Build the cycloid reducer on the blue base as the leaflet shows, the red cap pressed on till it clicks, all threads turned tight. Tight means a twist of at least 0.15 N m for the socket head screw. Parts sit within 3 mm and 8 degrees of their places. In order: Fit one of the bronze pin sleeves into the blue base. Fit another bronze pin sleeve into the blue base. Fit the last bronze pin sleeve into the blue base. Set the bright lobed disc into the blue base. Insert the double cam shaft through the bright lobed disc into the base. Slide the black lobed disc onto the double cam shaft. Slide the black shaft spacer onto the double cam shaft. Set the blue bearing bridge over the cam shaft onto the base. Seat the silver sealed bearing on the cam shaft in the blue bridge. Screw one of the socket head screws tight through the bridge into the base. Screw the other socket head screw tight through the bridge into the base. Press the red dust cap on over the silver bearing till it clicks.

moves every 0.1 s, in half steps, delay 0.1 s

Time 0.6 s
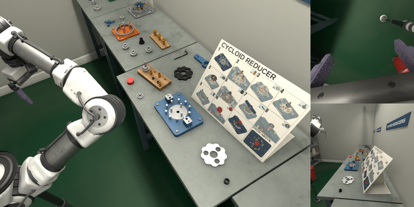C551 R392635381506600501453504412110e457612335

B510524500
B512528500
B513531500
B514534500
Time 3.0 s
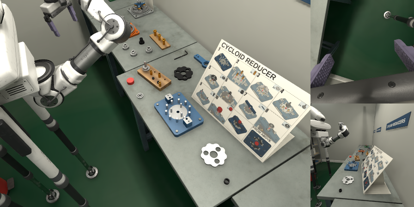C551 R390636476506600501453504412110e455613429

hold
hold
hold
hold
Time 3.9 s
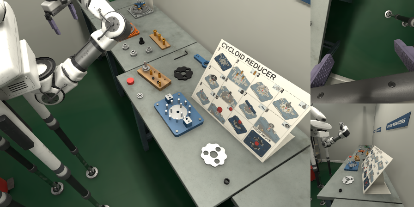C551 R390635478506600501453504412110e455613432

R516508507502498500500e506504489
R531516512504496499500e513506475
R547524517505494497500e519508463
R563532519505492497500e522512452
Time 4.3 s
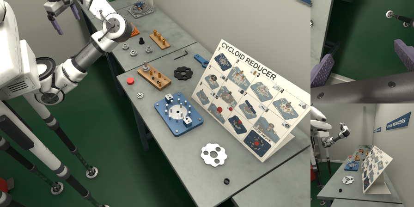C551 R393637479506600502454505411110e457613429

R580542520507490494500e525516437
R598548518509488492500e527520425
R613552512508486490500e526522413
R627556501507482486500e522524403
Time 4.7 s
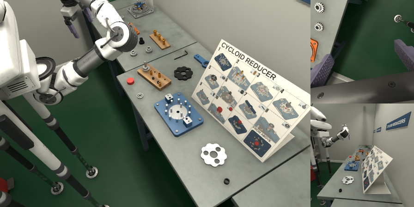C551 R408645483509599508460511409110e462617418

R637560489507480484500e516526394
R642562475504478481500e510528387
R645562461502476479500e501528383
R644562446499474476500e493530381
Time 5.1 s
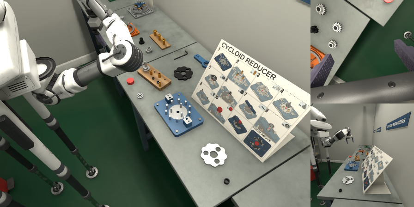C551 R435657482518598513475518405110e466622397

R637562432496474474500e484532381
R626560422493474475500e476530380
R612554414491474475500e468528388
R600550413489474478500e462526398
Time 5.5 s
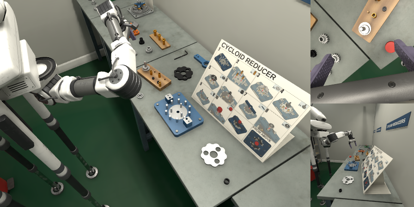C551 R463670469530594516496518402110e463629373

R584546414487476478500e460524408
R570540417486478481500e458518421
R553534425486480485500e461518433
R541528436489484488500e463516444
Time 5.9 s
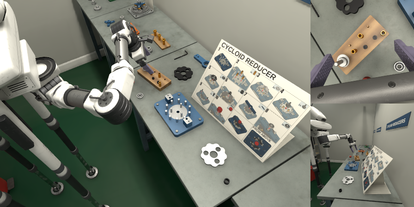C551 R481679452541590514515509401110e455634354

R530522451492488490500
R521514465492492491500
R510506481
R503502493498498498500
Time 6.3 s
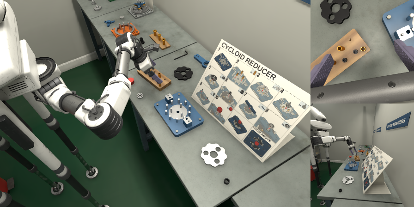C551 R488684441547588512524501403110e449636344

hold
R500500500
hold
R500502502500500500460
R503510505500500500460
R504518507500500500460
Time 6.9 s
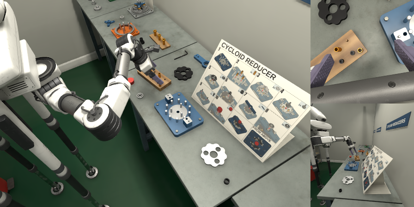C551 R488684440547587512525500403110e449636344

R504522509500500502460
R504524509500500502460
R506524507500500500460
R504524507500500500461
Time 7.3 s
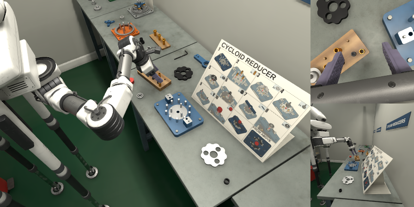C551 R489689442546588512525500403070e451639345

R503524505
R503524505
R503526503
R501526504
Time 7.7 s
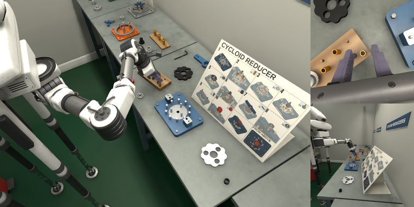C551 R490694443546588512525500403031e452641346

R500526502
R500526502
R500528500
R500526500
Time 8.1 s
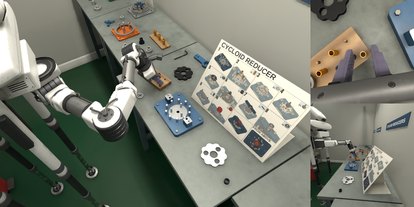C551 R490699443546588512525500403031e453644347

R500516500
hold
hold
R500500500502500500469
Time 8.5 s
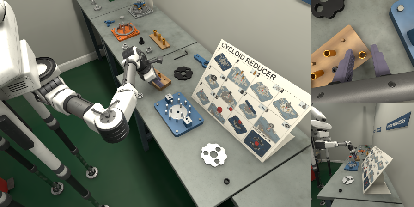C551 R490702443546588512525500403031e453646347

hold
R500500500500500500500
hold
hold
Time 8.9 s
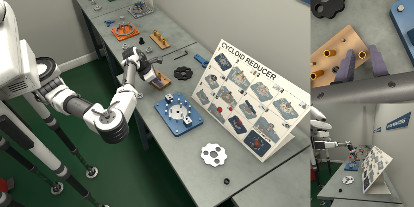C551 R490702443546588513525500403020e453646347

hold
hold
hold
R500480498e495480497
R503458493500502500500
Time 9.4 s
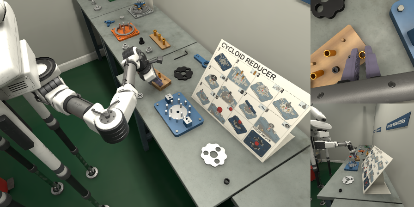C551 R490702443546588512525500403012e453646347

R516436478500504500500
R530428459500506500500
R545440435500510500500
R554460417500514500500
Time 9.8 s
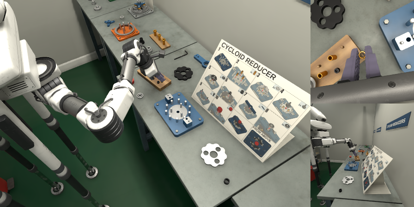C551 R494690438547588511522500403012e450640344

R562482407500516500500e455502454
R563496405500514500500e459506462
R562508409500512500500e464514465
R556516416500510498500e469516472
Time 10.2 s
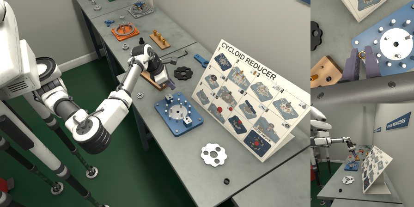C551 R506686419547588506513501401012e441640335

R542526438
R525528462498504500500
R509520486500502500500
hold
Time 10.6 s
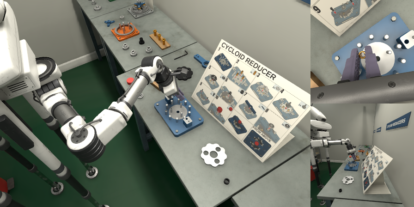C551 R514691408547588504508500400012e436644331

R500500500
hold
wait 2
R500502500
R498508500
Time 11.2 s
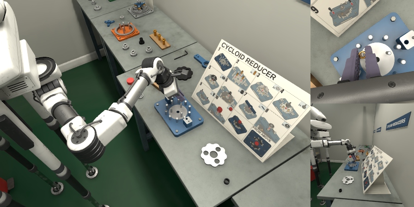C551 R514692408548588504508500400012e436644330

R498512500498500500500
R498512500
R498512500
R498512498500500502500
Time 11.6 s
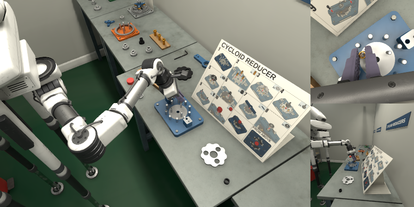C551 R513693408548588504508500400012e437645330

R500512498
R500512500
R500512500
R500512500
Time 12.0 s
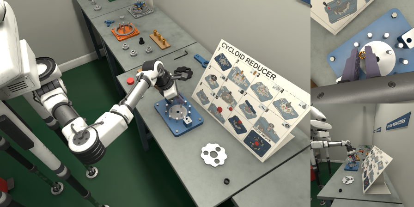C551 R513696408547588504508500400012e437646330

R500512500
R500512500
R500512500
R500512500
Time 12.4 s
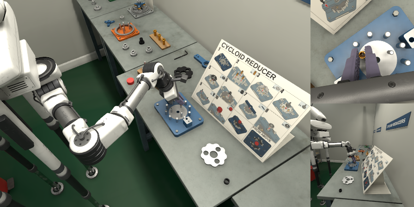C551 R513698408547588504508500400012e437648330

R500512500
R500512500
R500512500
R500512500
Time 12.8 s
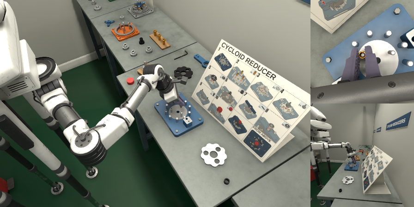C551 R513701408547588504508500400012e437649330

R500512500
R500510500
hold
hold
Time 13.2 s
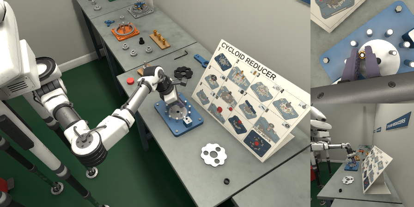C551 R513703408547588504508500400012e437650330

R500502500500500500510
R500502500500500500506
hold
R500500500
hold
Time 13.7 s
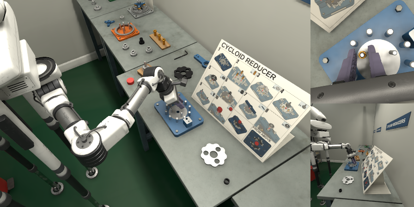C551 R513703408547588504508500400022e437651330

hold
R500492500
R500474500
R496454511
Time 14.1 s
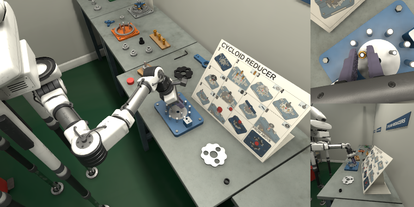C551 R513703408547588504508500400018e437650330

R485440534500496500500e514458517
R471440564500492500513
R459456587500488500500
R454476600500484500500
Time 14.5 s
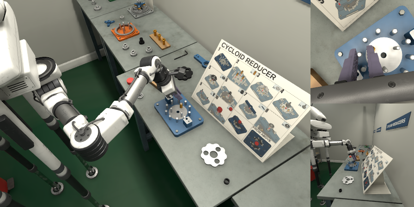C551 R510692414547588505511500401018e439643333

R453490604500482498500
R451496605502480498500e546488551
R451502607502482498500e550490559
R453506604502482500500e549490565
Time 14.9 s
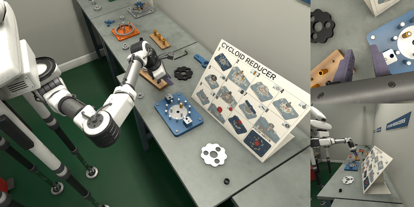C551 R501689435547588511523500403031e448641342

R454512602500486500500
R459520587500490500500
R470526562500494500500
R485524534
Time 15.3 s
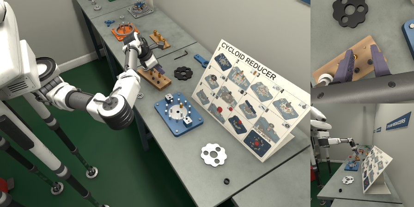C551 R492691455546587515532499405031e458639356

R495514513502498500500
hold
hold
hold
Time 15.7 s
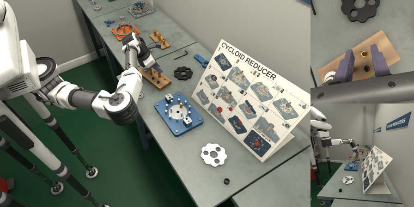C551 R490694459546587517534500406031e461641360

R500512500
R500526498498500502500
R500532498
R500528500
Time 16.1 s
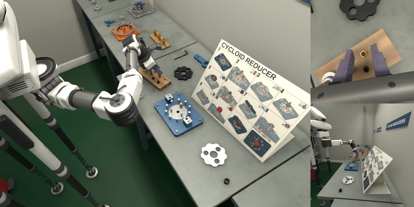C551 R490698459545588516534500406031e461642360

R500522500
R500520500
hold
hold
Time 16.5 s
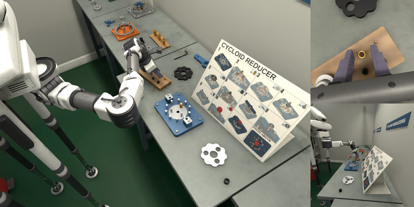C551 R490702459545588516534500406031e461645360

R500500500
R500500500500500500469
hold
hold
hold
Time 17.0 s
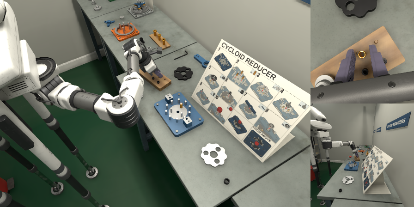C551 R490702459545588516534500406019e461645360

hold
hold
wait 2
R500480498
R502460491500502500500
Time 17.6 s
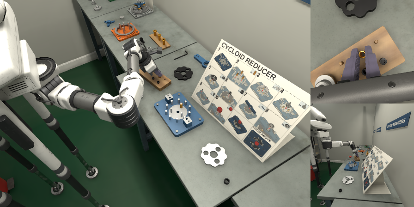C551 R490702459545588516534500406012e461645360

R507442466500506500500e478464472
R514438433500512500500
R519450406500516500500
R524468393500520500500
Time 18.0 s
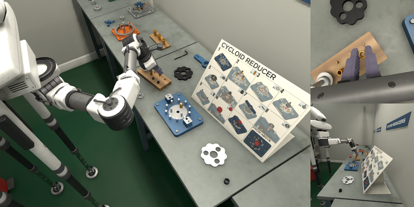C551 R491692452546588514530500405012e457640354

R525486388500522500500
R525494386498524500500e438502430
R524500384498524500500e435500436
R524504384498524500500e434506439
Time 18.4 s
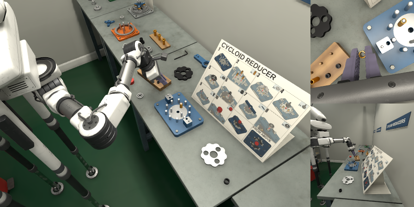C551 R496688427548588506514500401012e445640339

R523512389500520500500e432516443
R521518397500514500500e434516449
R516524423500508500500
R510526453498506500500
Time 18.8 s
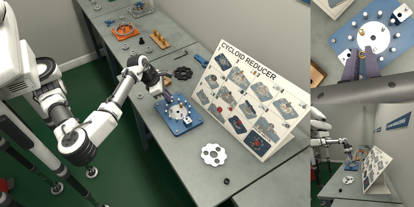C551 R501690405548588501501500400012e431642327

R504518481
hold
R500500500
hold
hold
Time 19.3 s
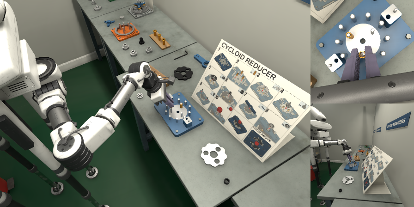C551 R501693402548588499499499400012e428644325

R500504500
R500510500502500498500
R500512500
R498512500
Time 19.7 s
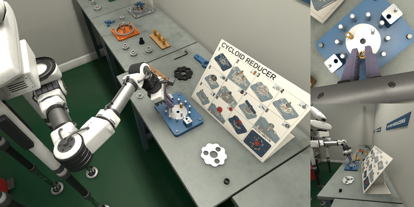C551 R502695402549587500499500400012e428645324

R500512500
R500512500
R500512500
R500512500
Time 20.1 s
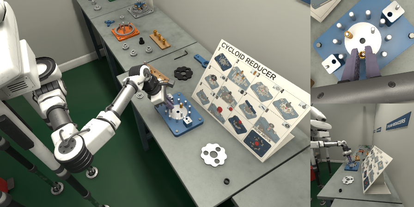C551 R501697402549587500499500400012e428646324

R500512500
R500512500
R500512500
R500512500
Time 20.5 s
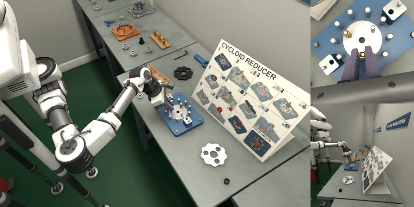C551 R501699402549587500499500400012e428648324

R500512500
R500512500
R500512500
R500510500
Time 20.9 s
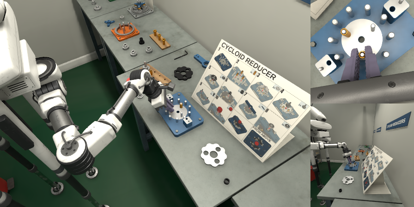C551 R501702402549587500499500400012e428649324

hold
hold
R500500500500500500510
R500500500500500500506
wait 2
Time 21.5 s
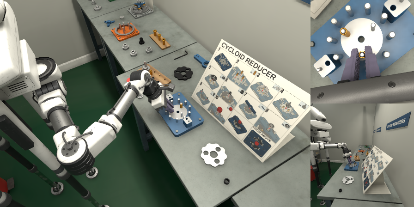C551 R501703402549587500500500400012e428650324

hold
hold
R500496500
R500480500
R497458507
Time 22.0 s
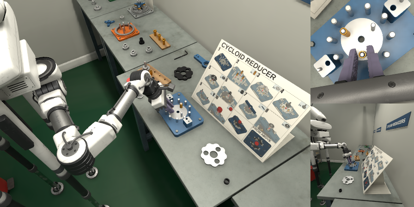C551 R501703402549587500499500400018e428650324

R489438527500498500500
R481430553500496500513e530454526
R473444582500494500500e547456537
R466466599500492500500e560464549
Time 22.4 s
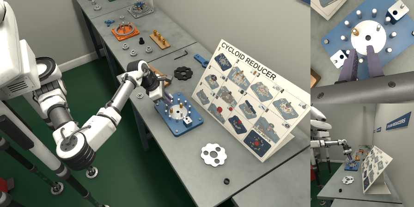C551 R499692407549587500501500400018e430644326

R462486608500490502500e568476559
R462492608500490500500e570480567
R460496609500490500500e569480571
R460500609500488500500
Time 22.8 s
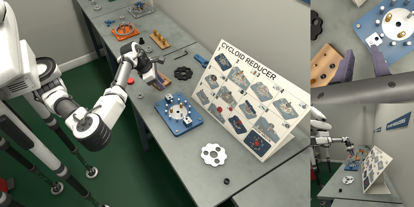C551 R492687428549587503507500400031e444637338

R460504611500488502500
R462506608500490500500
R463510604500494500500
R467516595500496500500e547492596
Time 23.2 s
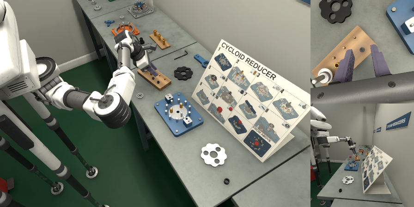C551 R485687447548588506514500401031e457635356

R476524569500496502500e531498569
R484526540
R493518516502498500500
hold
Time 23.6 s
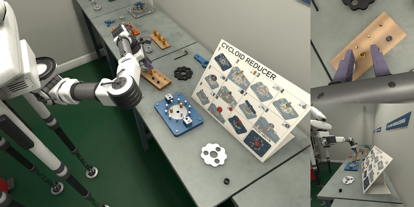C551 R479691464547588508517499401031e464634371

R500500500
hold
R500504500
R500518500
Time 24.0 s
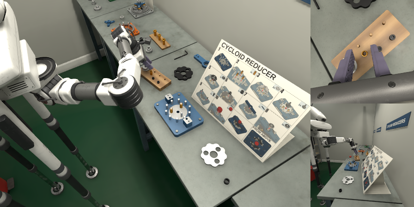C551 R479692465548587508517500401031e465635371

R500530500
R502536500
R502536500
R500530500
